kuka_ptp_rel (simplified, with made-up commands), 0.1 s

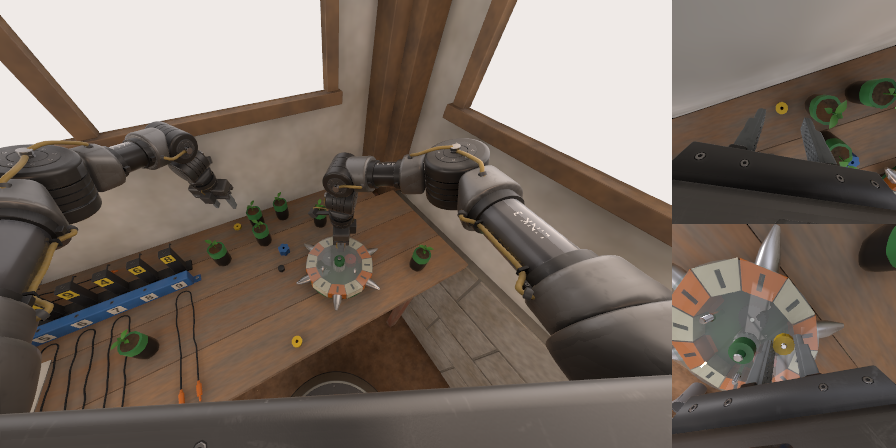R joints 84 0 -108 69 -71 1 74, 553 -39 907, 0 0 -100, 100 -7 0, 28. L joints 88 30 -107 56 -61 3 112, 701 357 964, 24 -2 -97, -11 -99 0, 50. Torso joints 830. Base. Head -3 50. Camera 127 -4 1522, 64 -3 -77, -5 -100 0

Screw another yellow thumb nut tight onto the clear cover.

R: PTP_REL {A1 -0.13, A2 -0.23, A3 0.24, A4 -0.43, A5 -0.55, A6 -0.13, A7 4.97}
R: GRIP(0.0)
